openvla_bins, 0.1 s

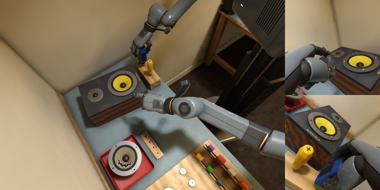R 6 -229 973, 8 47 88, -85 49 -18, 35, tips 17 26 123, 26 77 124, 6 79 124, -15 77 121. L 21 19 777, -20 0 98, 98 9 20, 0, tips 35 -78 94, 30 -110 121, 6 -40 65, -13 -38 59. Base. Camera 928, -9 -48 -87

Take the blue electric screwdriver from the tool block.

128 126 124 128 128 128 54 128 128 128 128 128 128 128 128 128 128 128 128 128 128 128 128 128 128 0 128 128 128 128 128 128 128 128 128 128 128 128 128 128 128
